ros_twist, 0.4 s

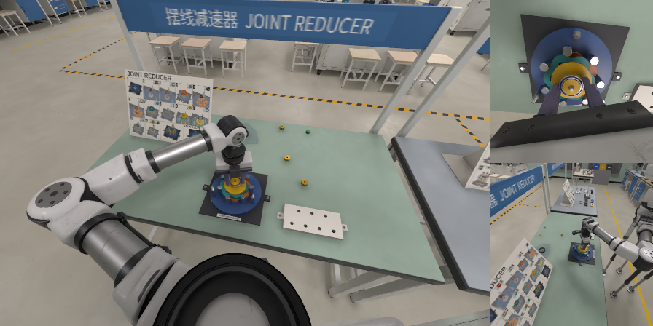R 637 -35 881, 1 0 -100, -2 -100 0, 43. Base. Head -9 49. Camera 247 -12 1418, 65 -10 -75, -15 -99 0

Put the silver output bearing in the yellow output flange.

twist: {linear: {x: 0.000, y: 0.000, z: -0.014}, angular: {x: 0.00, y: 0.00, z: 0.00}}
gripper: {position: 0.033}
cmd_vel: {linear: {x: 0.000, y: 0.000}, angular: {z: 0.000}}
head: {pan: 0.00, tilt: 0.00}
